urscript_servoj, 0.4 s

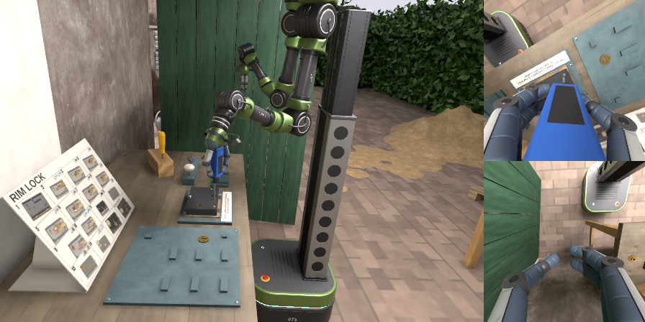R joints 37 0 138 -30 -107 -149, 325 -468 303, -1 0 -100, -8 100 0, 16, tips 0 -17 146, 12 16 147, -12 16 146. L joints 38 1 114 -13 -76 -160, 409 511 181, 1 0 -100, 51 86 0, 35, tips 0 26 144, 12 -26 146, -12 -26 146. Torso joints 789. Base. Camera 339 1507 616, -2 -93 -37, -100 -1 6
servoj([0.6414, 0.0062, 2.4037, -0.5295, -1.8633, -2.5940]) # right
rq_move(223) # right
set_thumb([0.000, -0.017, 0.146]) # right
set_index([0.012, 0.016, 0.147]) # right
set_middle([-0.012, 0.016, 0.146]) # right
servoj([0.6696, 0.0109, 1.9857, -0.2311, -1.3331, -2.7994]) # left
rq_move(184) # left
set_thumb([0.000, 0.026, 0.144]) # left
set_index([0.012, -0.026, 0.146]) # left
set_middle([-0.012, -0.026, 0.146]) # left
set_torso([0.789])
set_base([0.000, 0.000, 0.0000])

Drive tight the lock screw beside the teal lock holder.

servoj([0.6421, 0.0057, 2.4035, -0.5288, -1.8625, -2.5939]) # right
rq_move(224) # right
set_middle([-0.012, 0.015, 0.146]) # right
servoj([0.6708, 0.0061, 1.9712, -0.2313, -1.3139, -2.7958]) # left
rq_move(213) # left
set_thumb([0.000, -0.006, 0.130]) # left
set_index([0.012, 0.000, 0.136]) # left
set_middle([-0.012, 0.000, 0.136]) # left
set_base([0.000, 0.000, -0.0001])
